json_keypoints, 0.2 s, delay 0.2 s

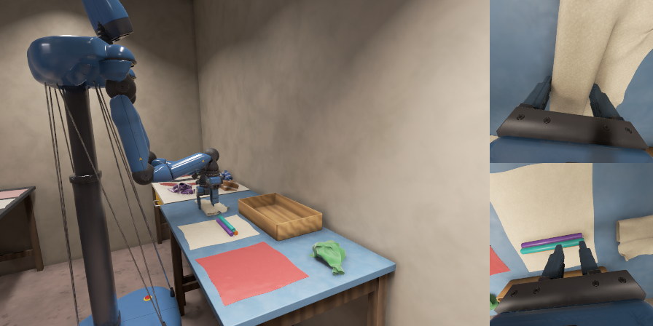R 446 -167 132, 0 0 -100, -5 100 0, 30. L 465 111 15, 0 0 -100, 100 5 0, 72. Base. Camera 120 -1452 541, 36 92 -17, 93 -37 -4
{"right": {"points": [446.0, -167.3, 252.3, 447.2, -192.5, 132.3, 444.9, -142.1, 132.3]}, "left": {"points": [464.3, 111.5, 134.9, 510.5, 113.6, 15.0, 418.9, 109.0, 14.7]}, "base": [0.0, 0.0, 0.000]}

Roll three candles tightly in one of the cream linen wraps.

{"right": {"points": [446.0, -167.1, 252.6, 447.2, -192.4, 132.6, 444.9, -141.9, 132.6]}, "left": {"points": [464.1, 112.0, 135.5, 507.4, 113.9, 15.7, 421.7, 109.6, 15.4]}, "base": [-0.2, 0.1, 0.000]}
